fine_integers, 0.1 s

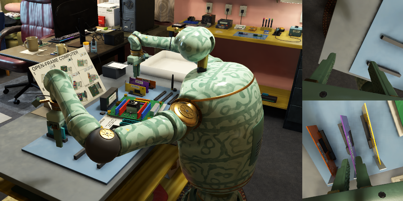R 627 -373 935, -1 -1 -100, 10 99 -1, 13. L 442 421 1003, 0 0 -100, 17 -99 0, 63. Base. Camera -240 1085 1595, 42 -80 -44, -88 -47 2
62732,-37349,93485,-1634,-31321,130,1261,44170,42083,100276,-31307,-2611,-26,6333,0,0,0

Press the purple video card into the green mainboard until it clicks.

62146,-37295,93125,-1638,-31323,123,1261,44182,42078,100257,-31306,-2609,-23,6332,22,3,-1
